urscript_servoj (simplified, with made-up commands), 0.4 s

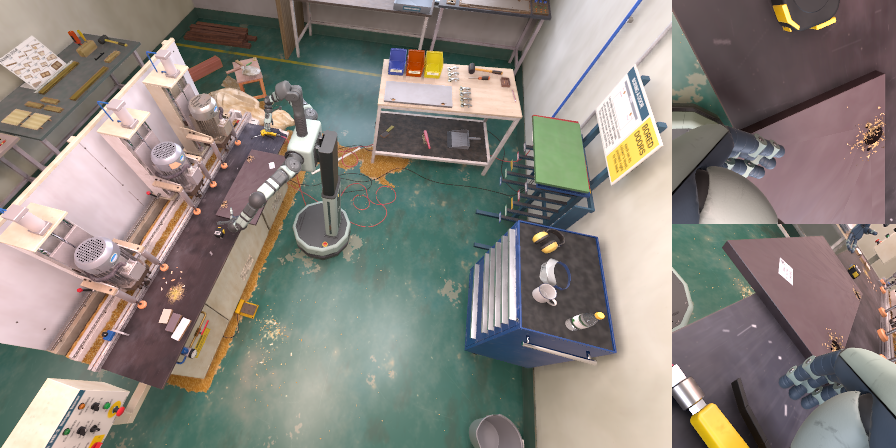R joints 104 46 3 59 -32 -63 -105, 475 -415 82, 0 0 -100, 0 100 0, 70, tips 13 -2 104, 17 80 105, 3 81 105, -10 81 102. L joints 124 69 -7 80 -26 -49 75, 444 423 124, 49 -87 -5, 3 -4 100, 81, tips 13 11 103, 18 -89 104, 3 -90 106, -10 -90 102. Torso joints 823. Base. Camera -461 1303 1803, 12 -48 -87, -98 -21 -2
right: servoj([1.8223, 0.7998, 0.0520, 1.0252, -0.5563, -1.1051, -1.8389])
right: rq_move(33)
right: set_thumb([0.013, -0.002, 0.104])
right: set_index([0.017, 0.080, 0.105])
right: set_middle([0.003, 0.081, 0.105])
right: set_ring([-0.010, 0.081, 0.102])
left: servoj([2.1641, 1.2068, -0.1295, 1.3913, -0.4602, -0.8612, 1.3037])
left: rq_move(0)
left: set_thumb([0.013, 0.011, 0.103])
left: set_index([0.018, -0.089, 0.104])
left: set_middle([0.003, -0.090, 0.106])
left: set_ring([-0.010, -0.090, 0.102])
set_torso([0.823])
set_base([0.000, 0.000, 0.0000])

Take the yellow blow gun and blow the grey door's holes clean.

right: servoj([1.7609, 0.8080, 0.0828, 1.0530, -0.5454, -1.0034, -1.8150])
right: set_index([0.018, 0.080, 0.105])
right: set_middle([0.003, 0.080, 0.105])
left: set_thumb([0.012, 0.010, 0.104])
left: set_index([0.018, -0.089, 0.105])
left: set_middle([0.004, -0.090, 0.106])
left: set_ring([-0.010, -0.090, 0.103])
set_base([0.000, 0.000, 0.0001])
